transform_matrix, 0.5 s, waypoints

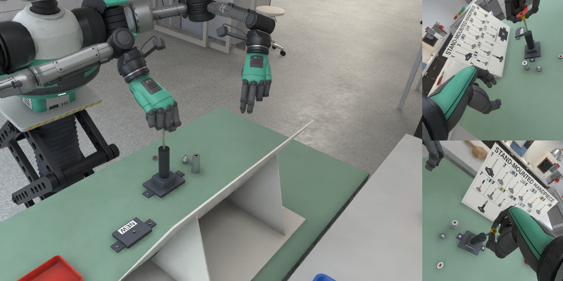R 503 11 170, 3 7 -100, 100 0 3, 1, tips 18 34 106, 18 57 108, 7 43 67, -10 41 59, -21 41 54. L 566 263 173, 1 -1 -100, -58 82 -2, 38, tips 15 -20 124, 24 -73 125, 6 -73 125, -9 -40 66, -21 -39 60. Base. Camera 1066 -528 656, -51 66 -55, 76 64 6
right matrix: -0.003 0.999 0.032 0.503 0.998 0.001 0.067 0.011 0.067 0.033 -0.997 0.170; gripper: 0.001; thumb: 0.018 0.034 0.106; index: 0.018 0.057 0.108; middle: 0.007 0.043 0.067; ring: -0.010 0.041 0.059; little: -0.021 0.041 0.054
left matrix: -0.817 -0.577 0.009 0.566 -0.577 0.817 -0.013 0.263 0.000 -0.016 -1.000 0.173; gripper: 0.038; thumb: 0.015 -0.020 0.124; index: 0.024 -0.073 0.125; middle: 0.006 -0.073 0.125; ring: -0.009 -0.040 0.066; little: -0.021 -0.039 0.060
base: 0.000 0.000 0.000

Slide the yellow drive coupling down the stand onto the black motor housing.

right matrix: -0.004 0.999 0.034 0.503 0.998 0.002 0.066 0.011 0.066 0.034 -0.997 0.125; gripper: 0.000; thumb: 0.018 0.037 0.105; index: 0.019 0.053 0.106
left little: -0.022 -0.040 0.059
